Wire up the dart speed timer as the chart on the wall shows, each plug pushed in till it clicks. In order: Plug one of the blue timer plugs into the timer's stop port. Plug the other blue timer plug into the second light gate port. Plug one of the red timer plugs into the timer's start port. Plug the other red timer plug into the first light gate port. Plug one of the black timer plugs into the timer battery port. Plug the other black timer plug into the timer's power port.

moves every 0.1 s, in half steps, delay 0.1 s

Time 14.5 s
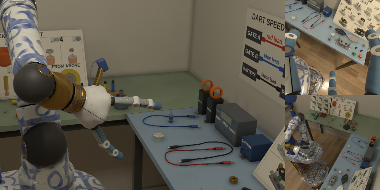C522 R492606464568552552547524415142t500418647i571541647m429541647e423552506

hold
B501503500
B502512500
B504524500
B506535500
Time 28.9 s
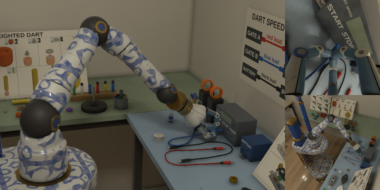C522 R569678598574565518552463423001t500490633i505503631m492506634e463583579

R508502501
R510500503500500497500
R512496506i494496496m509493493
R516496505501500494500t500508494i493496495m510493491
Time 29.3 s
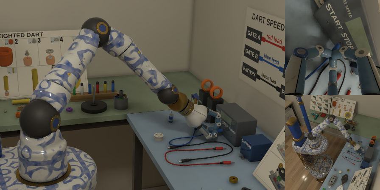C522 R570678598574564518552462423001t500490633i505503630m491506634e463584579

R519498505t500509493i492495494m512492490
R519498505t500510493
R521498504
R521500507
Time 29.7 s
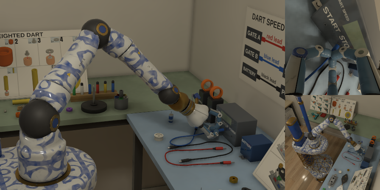C522 R572678599575563518551461423001t500490633i504502630m491505633e464585580

hold
R514500505
R510500503
R504500502
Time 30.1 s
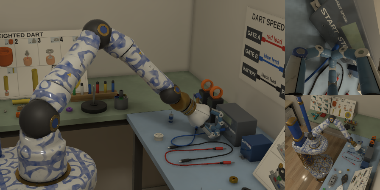C522 R573678599575563518551461423001t500490633i504502630m491505633e464585580

R500502500
R497502500
R496502498
Rt500509494i493496495m511493491
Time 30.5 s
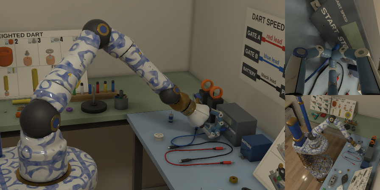C522 R572678599576563518551461423001t500490633i504503630m491506634e464585580

Ri492495494m512492490
Rt500510493
hold
Rt500507494i494496495m510493491
R500500500t500500497i502501499m502498495
R497498500t500492499i510505501m494502498
R494494499t500490500i512507502m491504499
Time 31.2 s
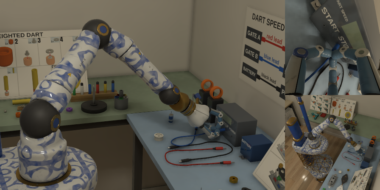C522 R572678599576563518551461423002t500490632i505503630m491506632e464585580

R485486497500494503500t500490501m490504501
R475480494499484506500t500496500m495503501
R464476493497466510500t500499500
R453476498492446516500e552420371
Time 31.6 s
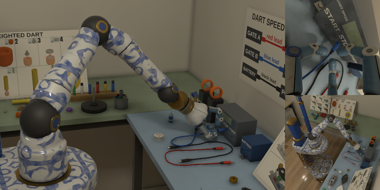C522 R568675598572565524558462428024t500480633i516510632m483510632e465577572

R455476504492440516500e562432355
R465482507493446513500e558456369
R470490511493456511500e555480386
R475494510493460508500e545492409
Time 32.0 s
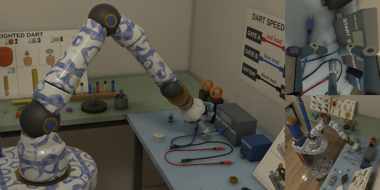C522 R559672600553573544583465457024t500480633i517510632m483510632e476567547

R475496517492452509500e526504462
R468510530487438513500
R470524536483436514500
R486526534485444509500
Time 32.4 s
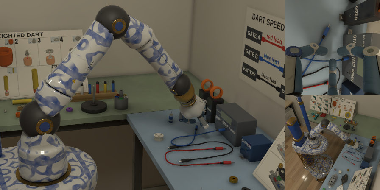C522 R553673606530579553595469493024t500480633i517510632m483510632e480570546

R504524528489460506500
R512520521494476502500
R511512514
R505504506500496500500
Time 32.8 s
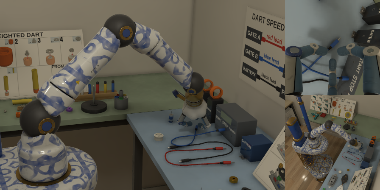C522 R553677611513584553594473519024t500480633i517510632m483510632e484576551

hold
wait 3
R500498500
hold
R500498500
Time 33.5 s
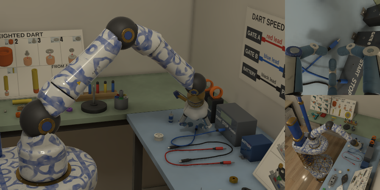C522 R553678611513584553594473520024t500480633i517510632m483510632e485577551

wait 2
R501500502
R501504504
R503512508
R505524513500498500500
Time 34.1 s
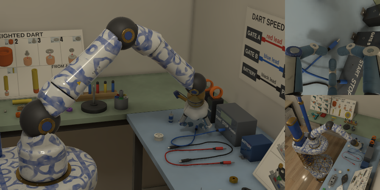C522 R553678612513584553594473520024t500480633i517510632m483510632e485578552

R505534516499496498500
R504530512
R502518506
R501508502
